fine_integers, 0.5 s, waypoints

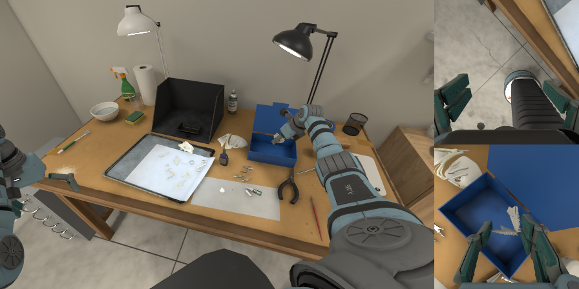R 488 -604 109, 46 -14 -87, -2 -99 15, 51. L 552 212 201, 0 0 -100, 0 -100 0, 120. Camera 92 -43 658, 63 -37 -68, -51 -86 0
48767,-60392,10857,29024,293,7163,5138,55240,21182,20127,-31410,-7,-12,12000

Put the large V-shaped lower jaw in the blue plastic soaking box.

49144,-61776,10642,28748,-660,6978,4570,55216,21185,20135,-31415,-6,1,12000
